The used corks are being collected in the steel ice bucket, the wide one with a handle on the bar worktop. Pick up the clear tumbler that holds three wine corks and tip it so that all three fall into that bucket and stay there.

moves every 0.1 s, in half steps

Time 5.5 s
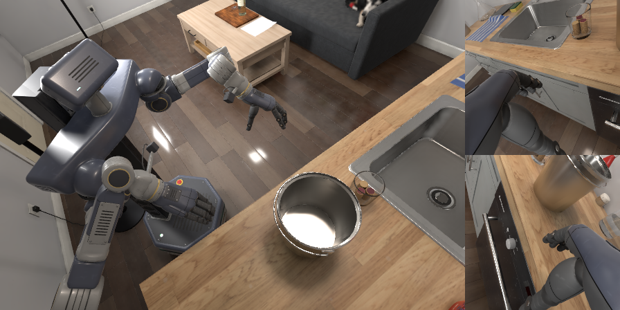C556 R452655310500600500598500481096t515488623i521606624m504606625r487607622l472604602e394641254 L512652377506596473400507505096t515512623i521394624m504394625r487393622l472396602e470641462

L566482453466484494500
L566482453466484494500
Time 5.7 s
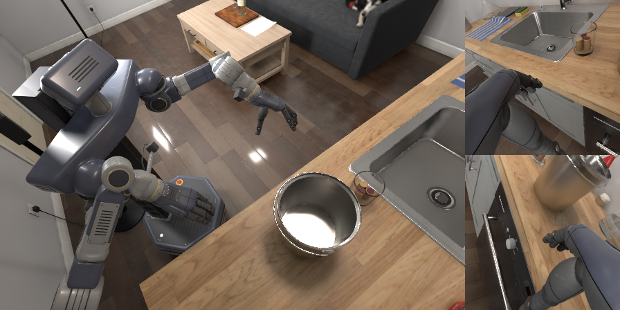C556 R452655310500600500598500481096t515488623i521606624m504606625r487607622l472604602e394641254 L520650371510592461400509498096t515512623i521394624m504394625r487393622l472396602e472644458

L566480453466484494500e512516470
L564480454465484492500
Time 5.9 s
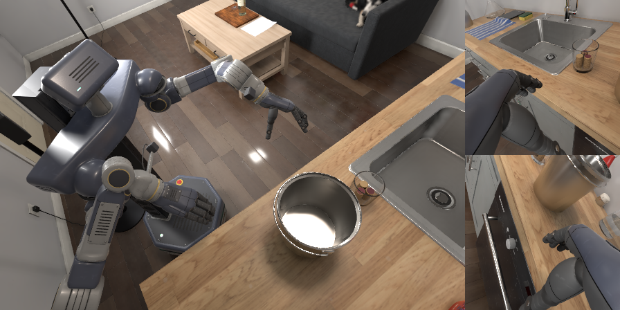C556 R452655310500600500598500481096t515488623i521606624m504606625r487607622l472604602e394641254 L528647365514586450401511491096t515512623i521394624m504394625r487393622l472396602e474646455

L564480454465484492500
L564482454466484494500
